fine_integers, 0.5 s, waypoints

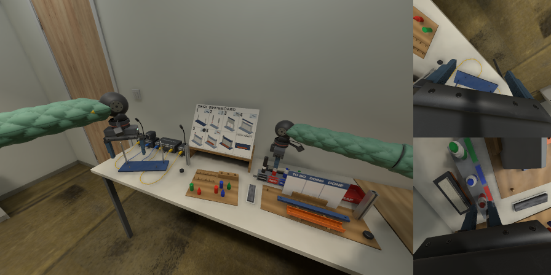R 662 -538 117, -1 -2 -100, -70 71 0, 24. L 716 186 262, 0 0 -100, 0 100 0, 110. Base. Camera 151 -24 580, 88 -21 -44, -23 -97 0
66241,-53813,11733,11805,-28931,192,2395,71617,18580,26168,16,-31394,-31,11000,0,0,0

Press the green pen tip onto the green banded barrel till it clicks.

63385,-39411,12810,11808,-28990,75,2695,71623,18608,26159,16,-31405,-12,11000,1,-1,0
